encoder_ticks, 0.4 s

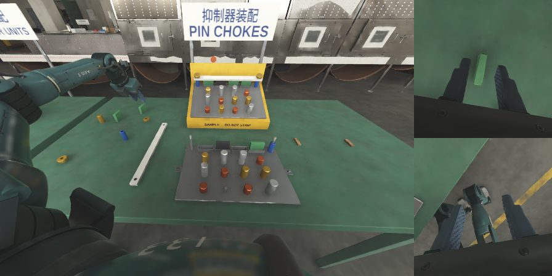R joints 138 70 -105 113 -63 112 63, 340 -329 1053, 0 0 -100, -30 -96 0, 50. L joints 108 68 -108 58 -82 63 -2, 575 594 926, 49 7 -87, 14 -99 0, 34. Torso joints 281. Base. Head 23 40. Camera 108 33 1218, 71 30 -64, 39 -92 0
3616,2849,856,3333,1336,3318,2765,50,3272,2817,825,2713,1110,2762,2024,34,281,0,0,2048,2307,2504

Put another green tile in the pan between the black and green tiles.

3615,2848,856,3332,1334,3320,2764,50,3262,2824,823,2725,1107,2742,2030,26,281,0,0,2048,2307,2504
